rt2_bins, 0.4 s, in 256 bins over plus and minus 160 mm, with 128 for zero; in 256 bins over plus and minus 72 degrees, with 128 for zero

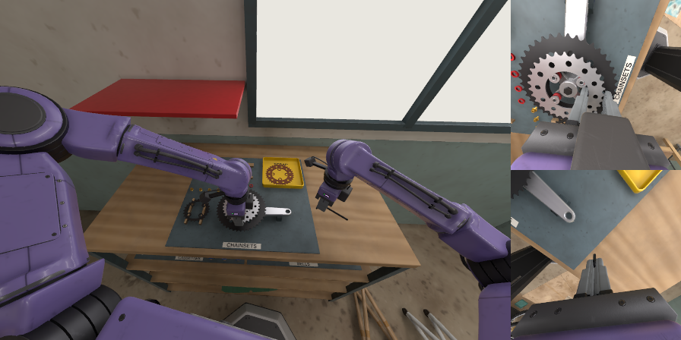R 470 -129 124, 0 0 -100, 89 -45 0, 4. L 394 131 78, 0 0 -100, -99 -17 0, 29. Base. Head 13 46. Camera 129 18 598, 68 15 -72, 22 -98 0

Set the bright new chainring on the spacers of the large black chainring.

0 128 128 128 128 128 128 255 128 128 124 127 128 129 148 128 128 128 128 128
